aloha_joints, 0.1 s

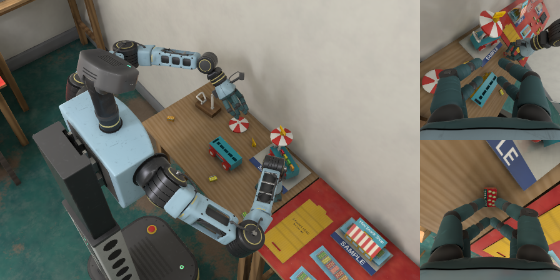R joints 35 56 -52 99 61 -83 79, 448 -301 27, 1 0 -100, 72 -70 0, 14, tips 19 -15 130, 19 15 131, -19 6 127, -19 -6 127. L joints 69 32 -75 87 99 -51 95, 540 -32 206, 12 -74 -67, -66 -56 50, 25, tips 19 21 131, 19 -21 131, -19 -21 131, -19 21 131. Torso joints 720. Base. Camera -230 -840 1578, 35 46 -81, 78 -63 -2
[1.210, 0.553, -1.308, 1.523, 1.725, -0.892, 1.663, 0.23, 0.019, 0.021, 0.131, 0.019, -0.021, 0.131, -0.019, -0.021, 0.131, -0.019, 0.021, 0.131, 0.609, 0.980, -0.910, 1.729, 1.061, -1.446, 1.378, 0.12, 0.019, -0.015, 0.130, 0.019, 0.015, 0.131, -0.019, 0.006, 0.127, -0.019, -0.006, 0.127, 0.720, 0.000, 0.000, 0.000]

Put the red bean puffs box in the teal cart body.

[1.208, 0.555, -1.307, 1.523, 1.722, -0.887, 1.663, 0.23, 0.019, 0.021, 0.132, 0.019, -0.021, 0.131, -0.019, -0.021, 0.131, -0.019, 0.021, 0.131, 0.581, 1.017, -0.857, 1.840, 1.092, -1.376, 1.437, 0.00, 0.019, -0.002, 0.125, 0.019, -0.004, 0.122, -0.019, -0.003, 0.123, -0.019, 0.003, 0.123, 0.720, 0.000, 0.000, 0.000]
